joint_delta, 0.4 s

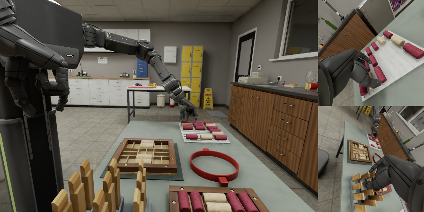R joints 86 79 -93 106 116 -57 -52, 452 -300 243, 0 0 -100, 34 94 0, 15, tips 12 20 104, 13 60 105, 5 36 62, -9 34 55, -18 32 50. L joints 83 48 -123 84 38 -40 94, 585 324 61, 0 -1 -100, -95 -33 0, 36, tips 13 -6 105, 13 -72 105, 6 -36 62, -8 -34 55, -18 -33 50. Torso joints 786. Base. Camera 709 -477 301, -33 92 -21, 94 34 2

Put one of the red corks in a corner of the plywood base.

R500500500500500500500499t500500500i500500500m500500500r500500500l501500499 L459481509462474519520499t500499500i500500500m500500500r500500499l500500500 B500500500
